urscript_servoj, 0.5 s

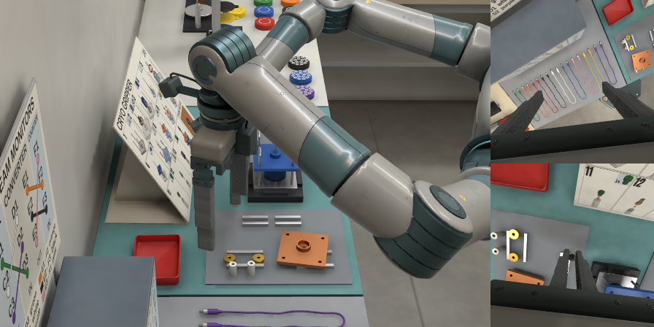R joints 102 3 -111 83 -75 72 53, 613 76 851, 1 1 -100, 37 -93 0, 14. L joints 162 64 -134 87 -65 116 -163, 452 561 1211, 0 0 -100, 0 -100 0, 128. Torso joints 609. Base. Camera 105 1450 1979, 27 -77 -58, -94 -34 1
servoj([1.7874, 0.0552, -1.9300, 1.4433, -1.3074, 1.2523, 0.9255]) # right
rq_move(227) # right
servoj([2.8351, 1.1241, -2.3345, 1.5172, -1.1260, 2.0185, -2.8444]) # left
rq_move(0) # left
set_torso([0.609])
set_base([0.000, 0.000, 0.0000])

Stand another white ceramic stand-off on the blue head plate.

servoj([1.9426, 0.2764, -1.8843, 1.7779, -1.2541, 1.2982, 1.0313]) # right
rq_move(242) # right
servoj([2.8346, 1.1246, -2.3347, 1.5163, -1.1271, 2.0182, -2.8458]) # left
set_base([0.000, 0.000, 0.0004])
